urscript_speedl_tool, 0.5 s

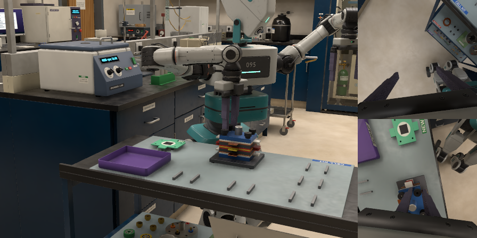R 186 396 1497, 0 100 0, 74 0 67, 34. L 715 265 1842, 0 100 0, -92 0 -40, 128. Base. Camera 521, 0 24 97, 100 -1 0

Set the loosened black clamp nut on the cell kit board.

speedl(in_tool([0.000, 0.000, 0.000, 0.00, 0.00, 0.65]), a=5) # right
rq_move(188) # right
speedl(in_tool([0.000, 0.000, 0.000, 0.00, 0.00, 0.00]), a=5) # left
rq_move(0) # left
set_base([0.000, 0.000, 0.000])
